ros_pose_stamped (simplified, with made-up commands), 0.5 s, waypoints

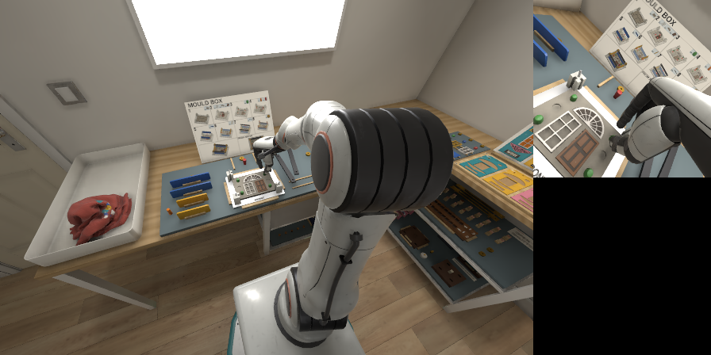R 586 -59 82, 2 2 -100, 97 25 3, 7, tips 22 46 176, 22 86 178, 9 62 105, -14 57 94, -30 55 85. Base. Camera 16 129 669, 64 -23 -74, -34 -94 0
pose: {position: {x: 0.5864, y: -0.0591, z: 0.0822}, orientation: {x: 0.610, y: 0.792, z: 0.015, w: 0.004}}
gripper: {position: 0.0066}
thumb: {thumb_x: 0.0216, thumb_y: 0.0462, thumb_z: 0.1764}
index: {index_x: 0.0221, index_y: 0.0864, index_z: 0.1782}
middle: {middle_x: 0.0090, middle_y: 0.0618, middle_z: 0.1053}
ring: {ring_x: -0.0142, ring_y: 0.0571, ring_z: 0.0935}
little: {little_x: -0.0302, little_y: 0.0552, little_z: 0.0849}
base: {forward: 0.0000, left: 0.0000, turn_left: 0.000}

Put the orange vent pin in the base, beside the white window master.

pose: {position: {x: 0.5705, y: 0.0562, z: 0.1109}, orientation: {x: 0.638, y: 0.770, z: 0.010, w: 0.002}}
gripper: {position: 0.0067}
thumb: {thumb_x: 0.0215, thumb_y: 0.0462, thumb_z: 0.1764}
index: {index_x: 0.0220, index_y: 0.0864, index_z: 0.1780}
middle: {middle_x: 0.0089, middle_y: 0.0617, middle_z: 0.1054}
ring: {ring_x: -0.0143, ring_y: 0.0572, ring_z: 0.0935}
little: {little_x: -0.0300, little_y: 0.0552, little_z: 0.0843}
base: {forward: 0.0002, left: 0.0001, turn_left: 0.000}
